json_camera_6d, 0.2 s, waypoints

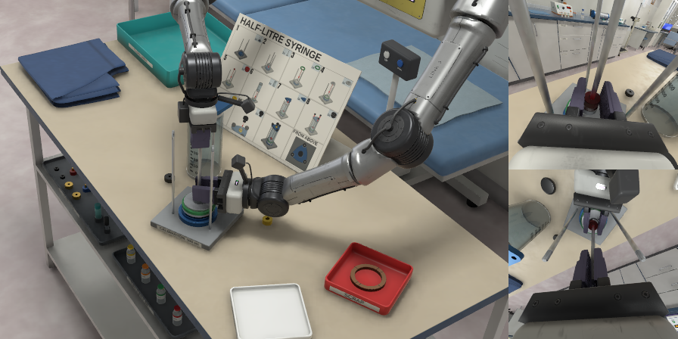R -118 -64 1697, -7 80 59, 20 59 -78, 7. L -125 44 1776, -99 -9 11, 15 -58 80, 25. Base. Camera 1191, 6 -80 -59
{"right": {"position": [-0.118, -0.064, 1.697], "rotation": [0.977, -0.068, 0.203, 0.203, 0.591, -0.781], "gripper": 0.007}, "left": {"position": [-0.125, 0.044, 1.776], "rotation": [0.009, -0.810, -0.586, 0.146, -0.579, 0.802], "gripper": 0.025}, "base": [0.000, 0.000, 0.000]}

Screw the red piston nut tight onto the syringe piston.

{"right": {"position": [-0.118, -0.064, 1.697], "rotation": [0.978, -0.068, 0.197, 0.198, 0.592, -0.781], "gripper": 0.030}, "left": {"position": [-0.125, 0.043, 1.775], "rotation": [0.008, -0.809, -0.588, 0.150, -0.581, 0.800], "gripper": 0.040}, "base": [0.000, 0.000, 0.000]}
